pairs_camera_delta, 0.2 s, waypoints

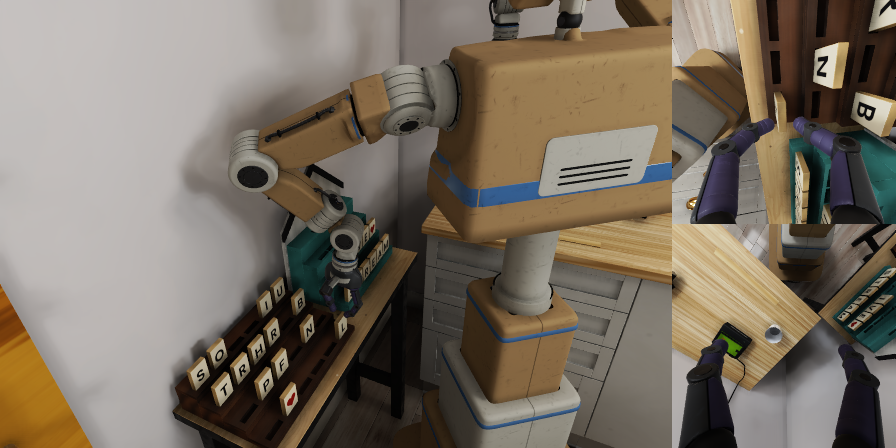R 431 -340 1188, 6 86 51, -98 14 -12, 126, tips 0 -74 146, 0 74 147. L 10 213 1110, -6 82 57, -88 -31 35, 22, tips 0 19 146, 0 -19 146. Base. Camera 1646, -6 -86 -51

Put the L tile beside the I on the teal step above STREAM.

R: position x=+0 y=+0 z=+0 rotation rx=+0.0 ry=+0.0 rz=+0.1 | L: position x=+0 y=+8 z=+4 rotation rx=+0.0 ry=+0.0 rz=+0.0 thumb thumb_x=+0 thumb_y=+1 thumb_z=+0 index index_x=+0 index_y=+0 index_z=+0
